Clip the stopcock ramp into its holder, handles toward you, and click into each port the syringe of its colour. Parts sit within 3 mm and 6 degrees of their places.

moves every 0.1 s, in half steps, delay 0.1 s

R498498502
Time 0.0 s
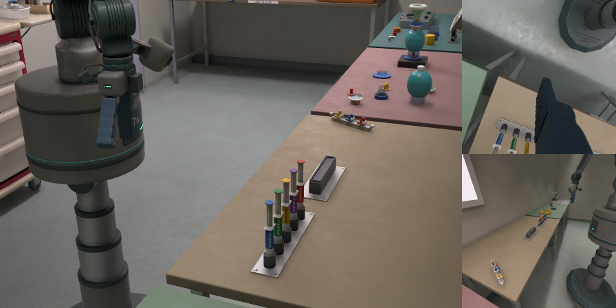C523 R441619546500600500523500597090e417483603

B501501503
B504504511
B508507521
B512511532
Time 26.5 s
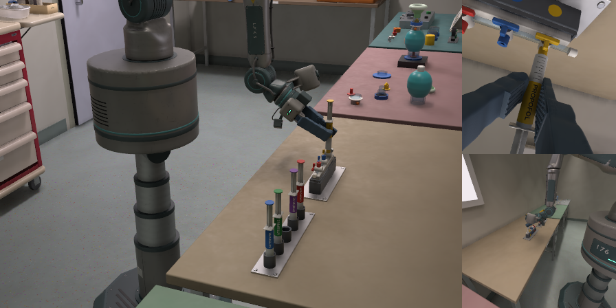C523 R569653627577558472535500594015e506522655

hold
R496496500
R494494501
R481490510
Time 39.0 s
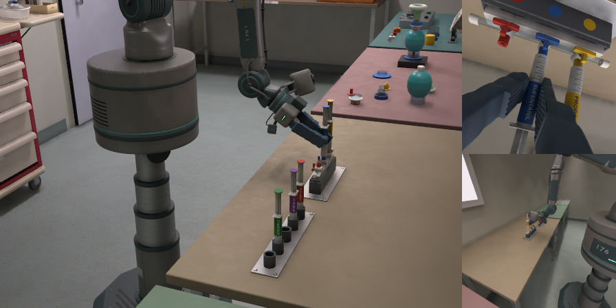C523 R564653615576558472535500594015e500522647

R496496501500500500513
hold
hold
hold
R496496500
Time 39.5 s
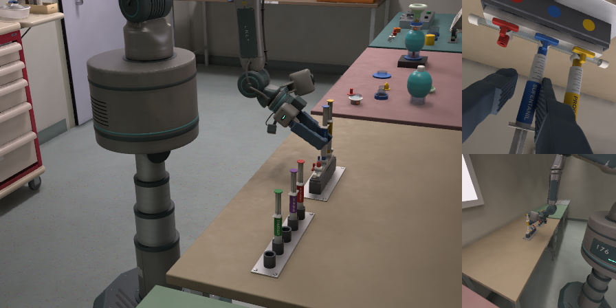C523 R564653616576558472534501594028e500522647

R483492508
R468488516
R452486514
R441490501
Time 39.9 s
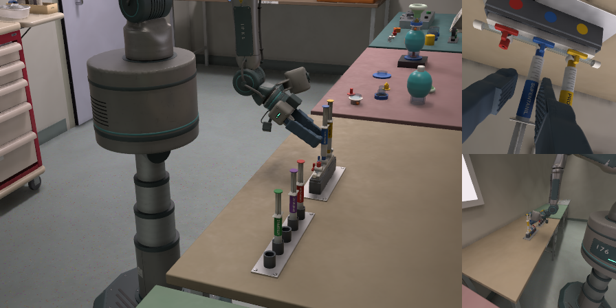C523 R560651618576558472534500594028e499521647

R437500470502502500500
R439512440
R444522416502502502500
R450526403500504502500
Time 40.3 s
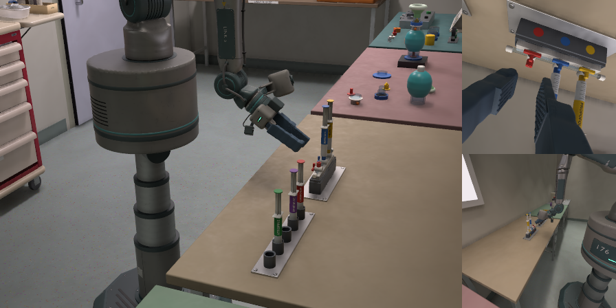C523 R547653609576559472535500594028e491520640

R452526399500504502500
R454526400500504502500
R457526406
R462524415
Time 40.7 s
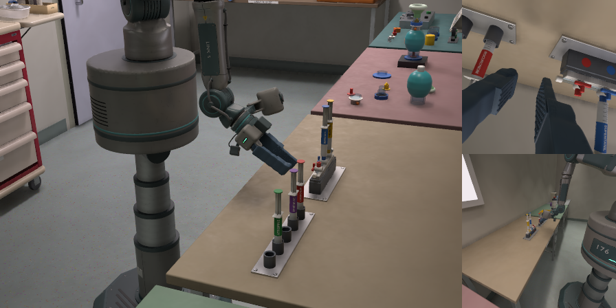C523 R537659587574560470538500593028e479527628

R470518430500502500500
R481514445
R491508463
R497506477500502502500
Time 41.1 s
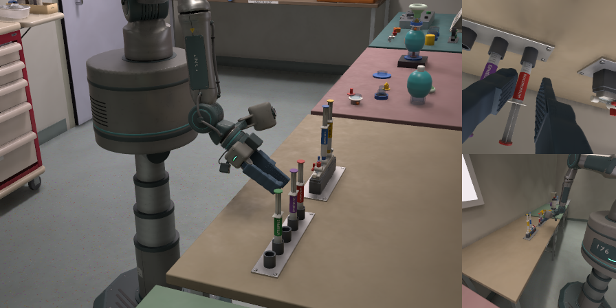C523 R531664572574560470538500593028e471534621

R497502490
hold
hold
hold
hold
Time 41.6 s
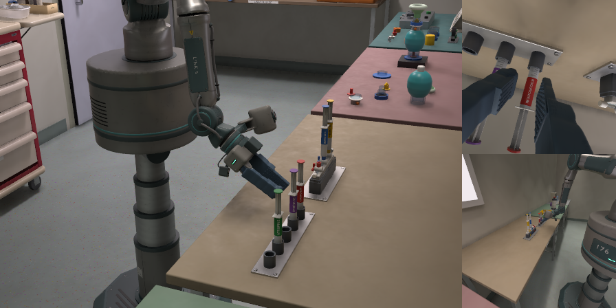C523 R531664570573560469539500592028e471536620

hold
R502498502
R503498504
hold
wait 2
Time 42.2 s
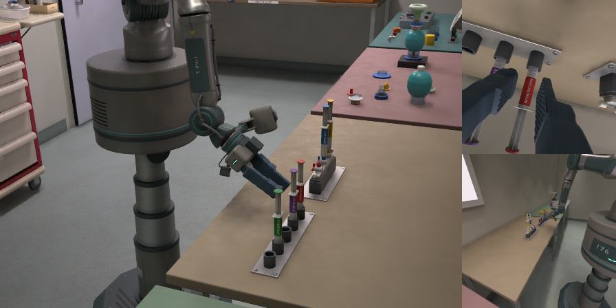C523 R531665570573561469539500592028e471536620

R517502494
R534510488500500498500
R544516485
R544516483
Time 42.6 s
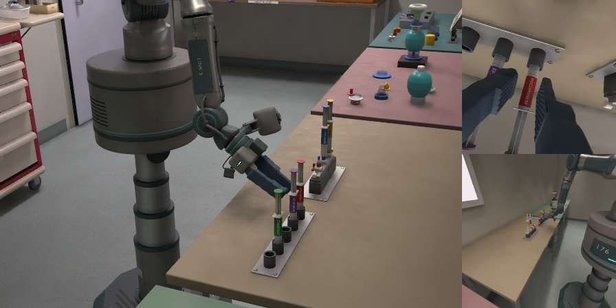C523 R535666569574560469539500592028e473538620

R532510486
R517504490
R507500495
hold
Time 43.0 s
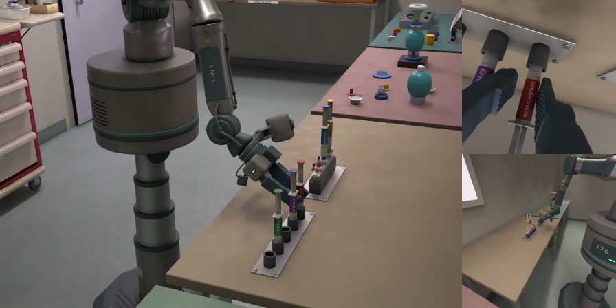C523 R542669565574560469539500592028e477543620

hold
R498496502500500500480
hold
hold
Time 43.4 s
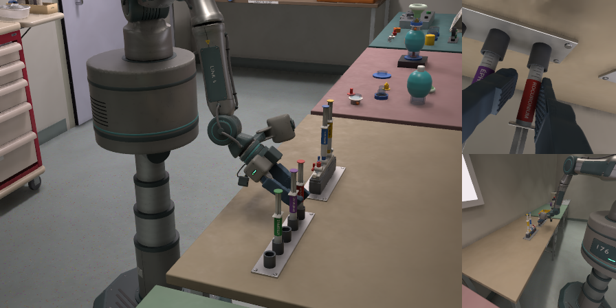C523 R543669565574560469539500592028e477543620

R500498502
hold
hold
hold
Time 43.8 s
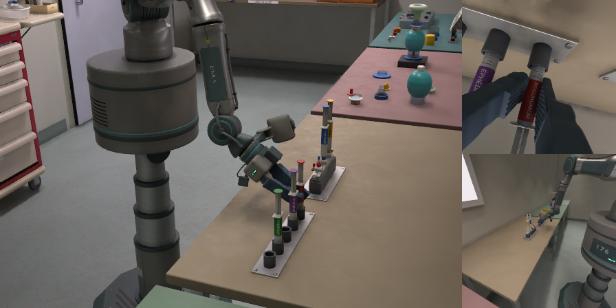C523 R543669565574560469539500592015e477543620

hold
R500478502
R500456504
R501436508
R506426519
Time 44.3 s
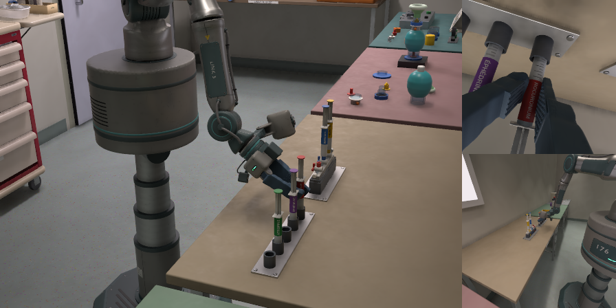C523 R543665565574560469539500592015e477540621

R515422542500498500500
R525428572500496500500
R536444597500496500500
R541460608500496500500
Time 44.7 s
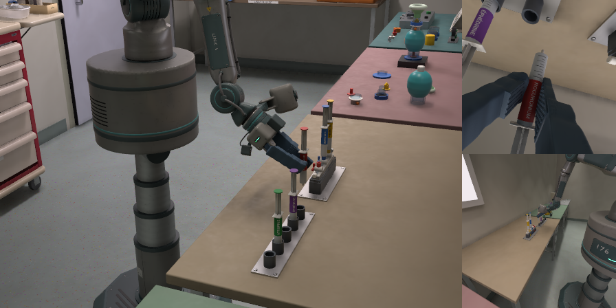C523 R546649574574560470538500593015e478524629

R541474608500494500500
R540482600
R534500579
R528514554
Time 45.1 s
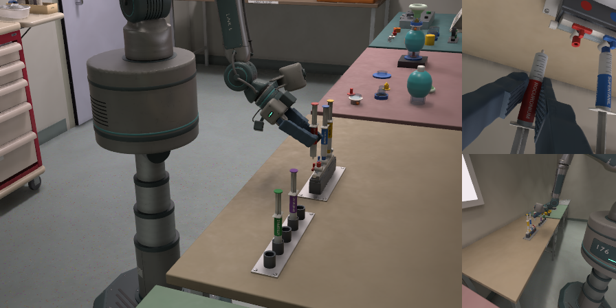C523 R555643596575560472535500594015e486515641

R515522528
R505520511
R498512504
hold
